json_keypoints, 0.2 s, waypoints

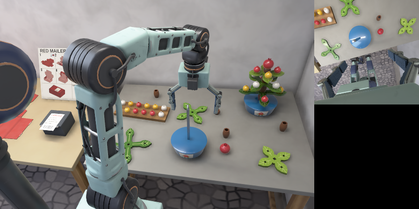R 398 -169 290, 0 0 -100, 0 -100 0, 138. Base. Camera -266 -251 890, 73 24 -64, 23 -97 -10
{"arm": {"points": [398.3, -168.8, 410.0, 398.4, -89.8, 290.0, 398.4, -247.8, 290.0]}, "base": [0.0, 0.0, 0.000]}

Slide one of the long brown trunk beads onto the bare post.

{"arm": {"points": [398.2, -168.9, 410.0, 398.2, -89.9, 290.0, 398.2, -247.9, 290.0]}, "base": [31.8, 17.1, 0.027]}
